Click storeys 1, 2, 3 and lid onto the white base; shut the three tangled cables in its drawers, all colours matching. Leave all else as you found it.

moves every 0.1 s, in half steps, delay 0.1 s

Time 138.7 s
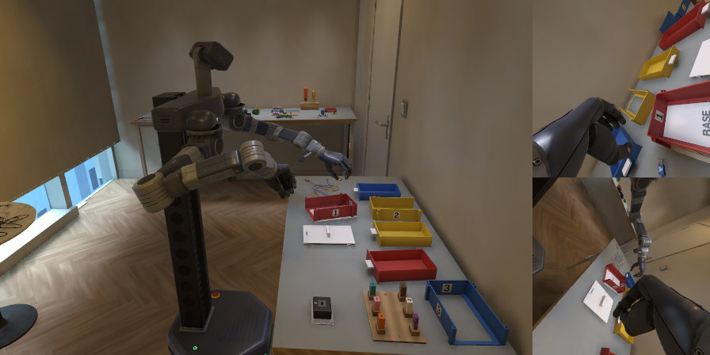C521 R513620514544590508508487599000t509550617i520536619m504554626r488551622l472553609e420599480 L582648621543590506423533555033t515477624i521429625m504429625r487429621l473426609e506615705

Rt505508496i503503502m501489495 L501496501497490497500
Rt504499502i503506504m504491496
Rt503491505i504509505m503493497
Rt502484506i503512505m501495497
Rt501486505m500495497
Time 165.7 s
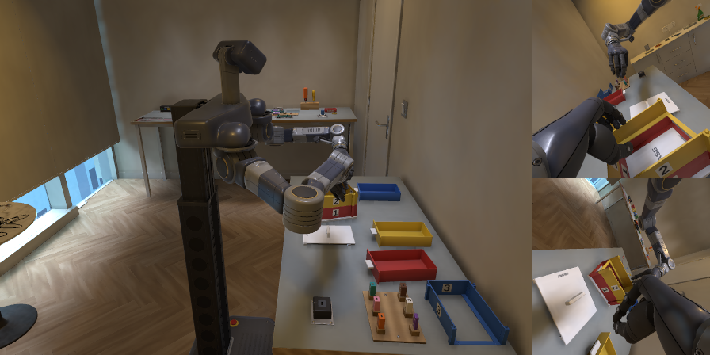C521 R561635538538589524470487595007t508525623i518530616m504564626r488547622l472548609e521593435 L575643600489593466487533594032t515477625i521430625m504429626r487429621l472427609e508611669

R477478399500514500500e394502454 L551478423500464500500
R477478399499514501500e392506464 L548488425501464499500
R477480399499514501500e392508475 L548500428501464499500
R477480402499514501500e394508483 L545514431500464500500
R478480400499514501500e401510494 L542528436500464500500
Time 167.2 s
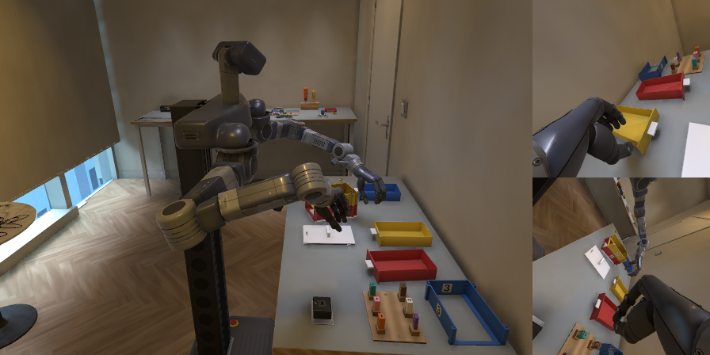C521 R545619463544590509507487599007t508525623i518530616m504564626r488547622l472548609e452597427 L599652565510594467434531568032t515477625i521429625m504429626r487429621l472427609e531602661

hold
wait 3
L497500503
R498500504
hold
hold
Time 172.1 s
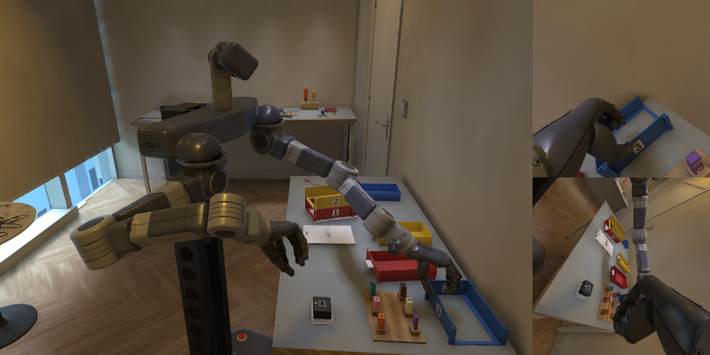C521 R513620418544590495536487592007t508525623i518530616m504564626r488547622l472548609e413597411 L613661443524595479408529525032t515477625i521429625m504429626r487429621l472427609e564615539

hold
hold
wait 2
L500496506
hold
hold
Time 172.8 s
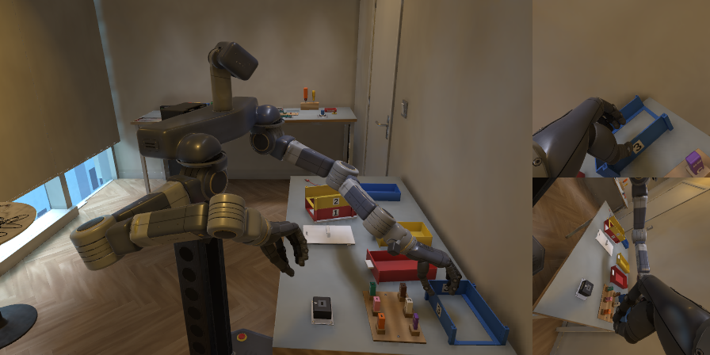C521 R513620418544590495536487592007t508525623i518530616m504564626r488547622l472548609e413597411 L614661443524595479408529525032t515477625i521429625m504429626r487429621l472427609e564615539

hold
L498518504t500494500i500505500m500506500r500505500l500505500
L500538506500498500500
L500550506t500494500i500505500m500506500r500505500l500505500
L500552506t500495500i500505500m500506500r500505500l500505500
L501546504t500495500i500505500m500506500r500505500l500505500
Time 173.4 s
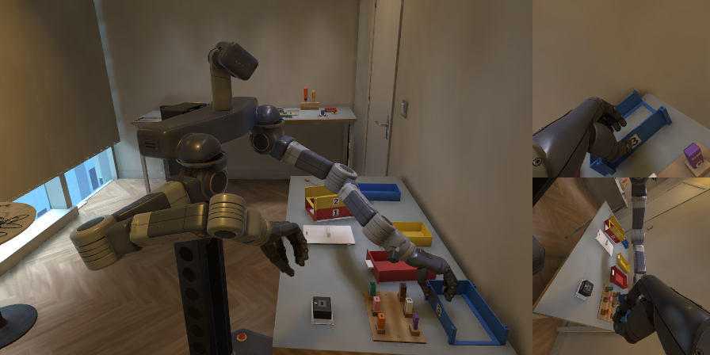C521 R513620418544590495536487592007t508525623i518530616m504564626r488547622l472548609e413597411 L614668444524595479407529524022t515471625i521434625m504435626r487434621l472432609e563618539

L500534503t500495500i500505500m500506500r500505500l500506500e492506491
L497518503t499495500i500505500m500506500r500505500l500506500
Lt499495500i500505500m500506500r500505500l500506500
Lt500495500i500505500m500506500r500505500l501506500
Lt500494500i500506500m500505500r500505500l501506500
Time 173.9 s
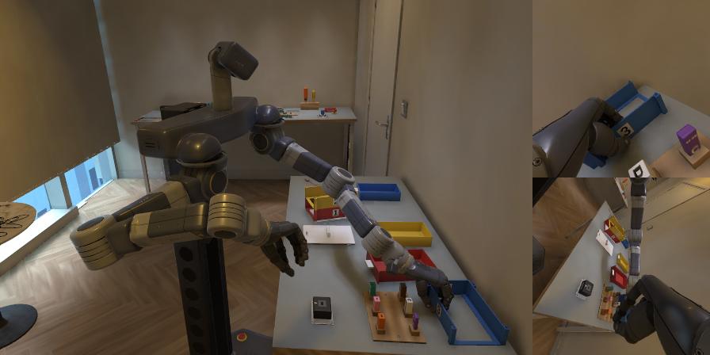C521 R513620418544590495536487592007t508525623i518530616m504564626r488547622l472548609e413597411 L614676444524595479407529524006t515464625i521442626m504444626r487441622l472440609e561621538

Lt500494500i500506500r500505500l500505500
Lt501489496i500506498m500503498r500507500l500505500
Lt504469484i499516492m501508495
Lt507454468i498526485m501513492
Lt508453465i498529483m501515491r501508496
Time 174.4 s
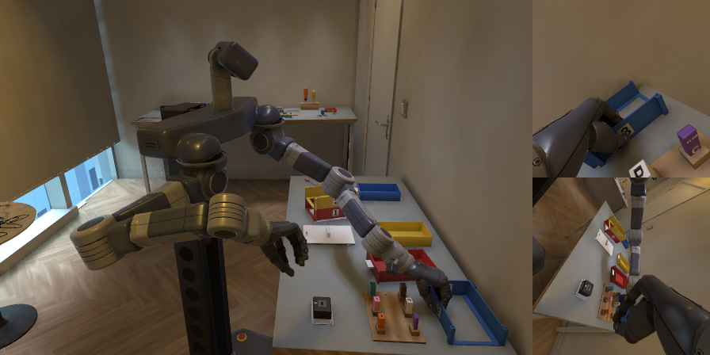C521 R513620418544590495536487592007t508525623i518530616m504564626r488547622l472548609e413597411 L614676444524595479407529524000t515460625i521445626m504448626r487449622l472448610e561621538

Lt507454466i497531482m501517490r502509496l500502500
Lt507455467r502509496
Lr502506497
L499496501
L495482494
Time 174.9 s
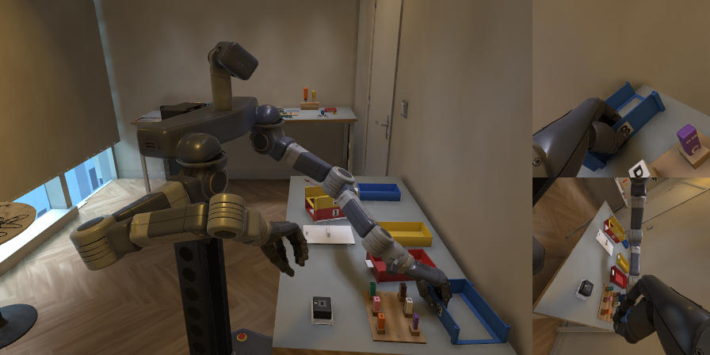C521 R513620418544590495536487592007t508525623i518530616m504564626r488547622l472548609e413597411 L614676444524595479407529524000t517457623i521444626m503449625r488453621l472451610e561621538

L491466487
L485456487500502500500
L480450494500506500500
L476448509500516500500
L474448525500526500500e528490556
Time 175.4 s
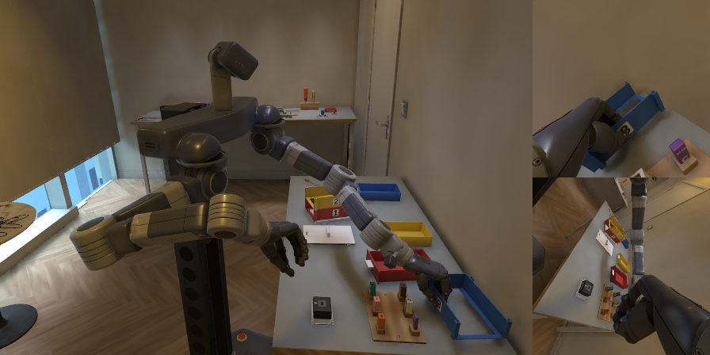C521 R513620418544590495536487592007t508525623i518530616m504564626r488547622l472548609e413597411 L611667441524595479408529526000t517457623i521444626m503449625r488453621l472451610e562618537

L473446536499530499500e530486570
L472444540499532499500
L467442541500534500500t505455467i498532481r500504498
L465442541500534500500
L464440544500534500500
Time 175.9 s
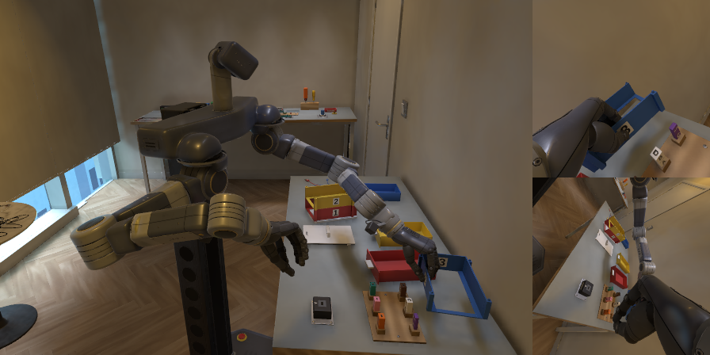C521 R513620418544590495536487592007t508525623i518530616m504564626r488547622l472548609e413597411 L604654448518595473417529548000t517457623i521444626m503449625r488453621l472451610e569615556

L462440547500534500500e514466571
L461448550500534500500
L463460548500534500500
L467472541500532500500
L472480534500528500500
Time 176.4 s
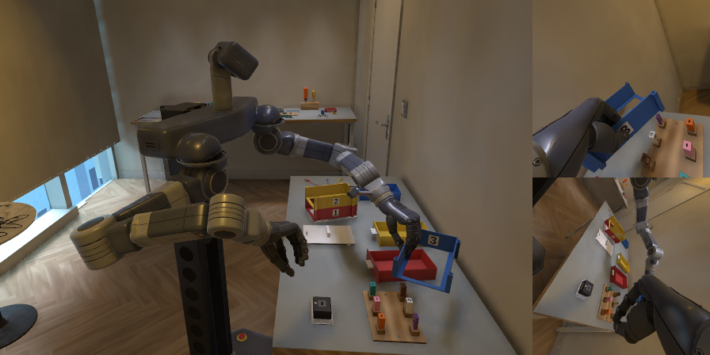C521 R513620418544590495536487592007t508525623i518530616m504564626r488547622l472548609e413597411 L592638462508595469439530574000t517457623i521444626m503449625r487453621l472451610e572608576

L478490526500520500500t504455468
L485496519500514500500
hold
L498498504
hold
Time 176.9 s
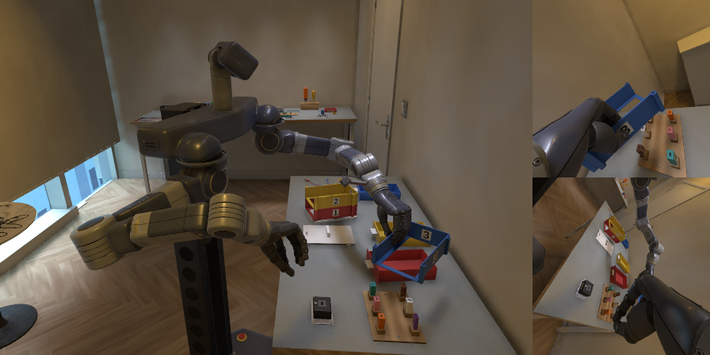C521 R513620418544590495536487592007t508525623i518530616m504564626r488547622l472548609e413597411 L587636467503595468453530583000t516457623i521444626m503449625r487453621l472451610e571606584

hold
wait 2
B498505503
B496514507
B493525512
Lt503456468i498533480 B489535517
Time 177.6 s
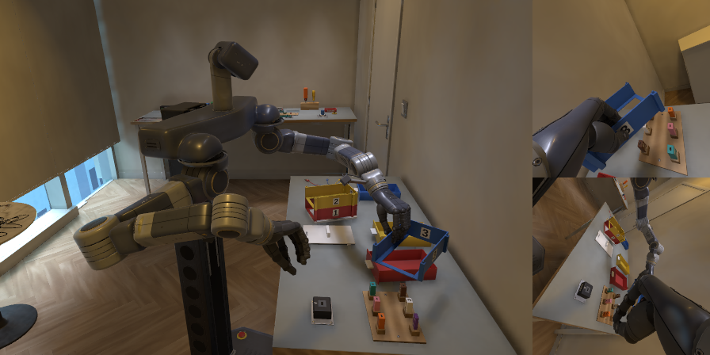C521 R515620422544590496535487593007t508525623i518530616m504564626r488547622l472548609e414597413 L588636472503595469452529583000t516457623i521444626m503449625r487453621l472451610e570605588

B486543522
B484550525
B482555528
B481558530
B480561531
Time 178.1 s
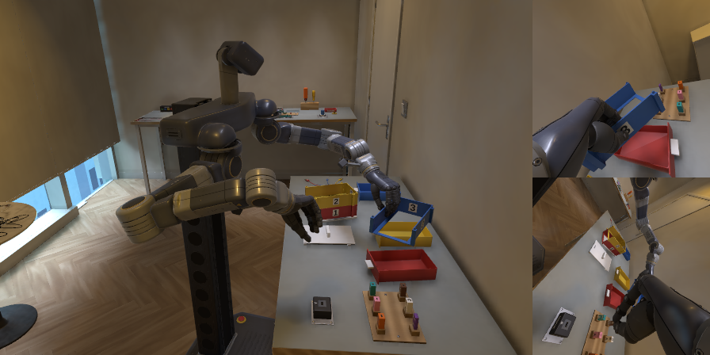C521 R527620457544590500526487596007t508525623i518530616m504564626r488547622l472548609e426597436 L595636514506595469444529578000t516457623i521444626m503449625r487453621l472451610e567606624

B480562531
B480561531
B481558530
B482554528
B484548525
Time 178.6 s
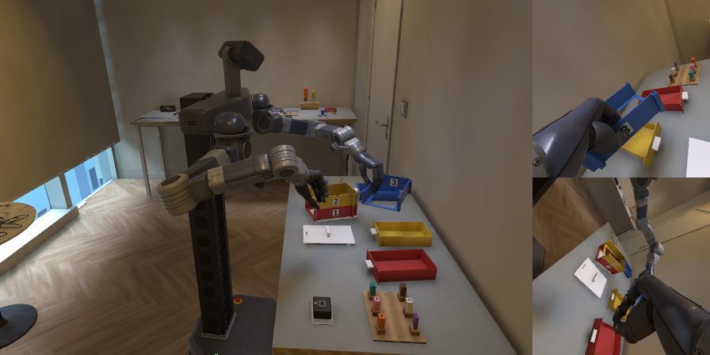C521 R536619497544590505515487598007t508525623i518530616m504564626r488547622l472548609e440597468 L598636561509595469436529571000t516457623i521444626m503449625r487453621l472451610e557605671

B487541521
Lt502456469 B490533517
B493524512
B496514507
hold
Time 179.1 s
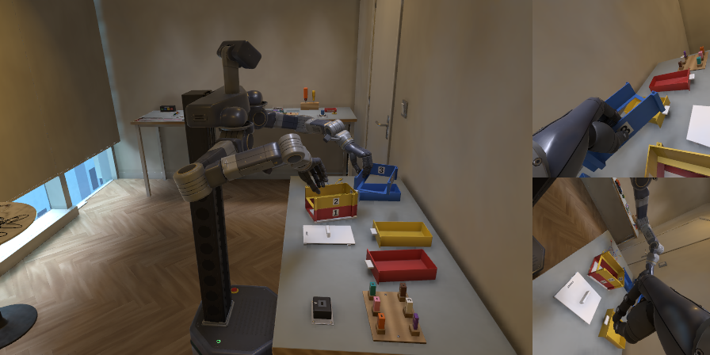C521 R540619526544590508508488599007t508525623i518530616m504564626r488547622l472548609e446597489 L597636595512595470431530566000t516457623i521444626m503449625r487453621l472451610e547606700

hold
hold
hold
hold
hold
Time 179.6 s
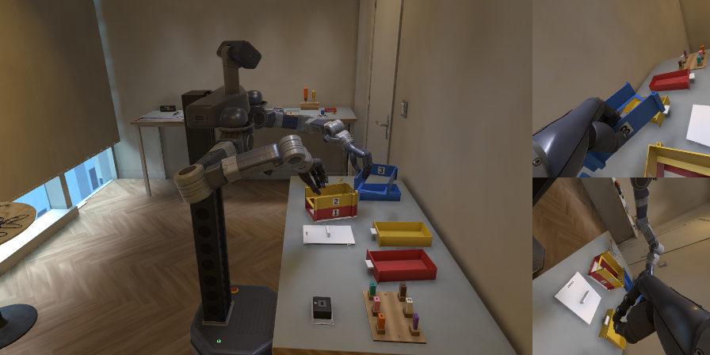C521 R540620525544590509507487599007t508525623i518530616m504564626r488547622l472548609e446597490 L597636594512595470431529566000t516457623i521444626m503449625r487453621l472451610e547606701

hold
hold
hold
Rt507504501i502514506m500502499r499516500l499511501 L490498507500508500500
R500498506t507503501i504534510r500516500l500518500 L478496515500516500500
